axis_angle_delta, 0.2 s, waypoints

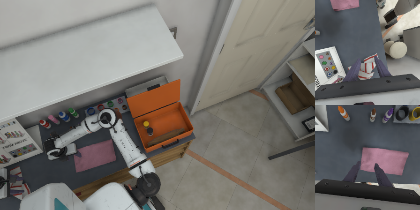R 451 -11 101, 0 0 -100, -40 -92 0, 55. L 492 271 132, 0 0 -100, -92 40 0, 53. Base. Camera -13 -242 1281, 31 -26 -91, -65 -76 -1

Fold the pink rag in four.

right position: 0.0 0.0 -3.0; rotation: 0.12 0.81 0.57 0.2
left position: 0.0 0.0 0.0
base: 0.0 0.0 0.0
